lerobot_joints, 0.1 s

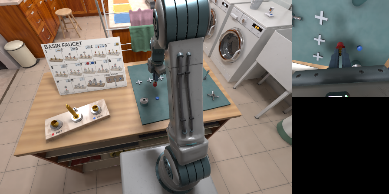R joints -7 27 -12 110 8 44 58, 533 -25 105, 1 0 -100, -93 -37 -1, 7. Torso joints 539. Base. Camera -4 136 682, 58 -11 -80, -19 -98 0
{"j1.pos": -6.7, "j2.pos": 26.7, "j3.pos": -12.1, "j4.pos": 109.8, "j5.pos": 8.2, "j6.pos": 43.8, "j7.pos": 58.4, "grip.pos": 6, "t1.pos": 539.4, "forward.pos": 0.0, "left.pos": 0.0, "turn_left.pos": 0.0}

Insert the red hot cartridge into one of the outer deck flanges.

{"j1.pos": -10.6, "j2.pos": 24.3, "j3.pos": -11.3, "j4.pos": 108.2, "j5.pos": 6.0, "j6.pos": 48.1, "j7.pos": 59.7, "grip.pos": 0, "t1.pos": 539.3, "forward.pos": 0.0, "left.pos": 0.0, "turn_left.pos": 0.0}
